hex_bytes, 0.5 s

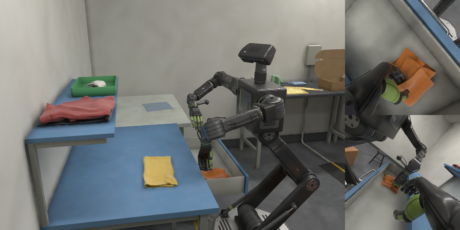R 161 692 1814, 6 94 -34, 13 -35 -93, 56, tips 15 11 124, 21 83 125, 4 83 125, -13 83 121, -28 86 109. L 202 829 1519, 11 71 -70, 11 -70 -70, 29, tips 15 -26 124, 21 -69 125, 4 -70 125, -13 -67 122, -28 -69 110. Base. Camera 1574, 0 31 95, 100 1 0

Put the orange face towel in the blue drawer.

8008008008008008006958008008008008008008008008008008008008008008007F783982A75B802815B578018288018027ED8018007FD8008007C38007FC7C9800800800800
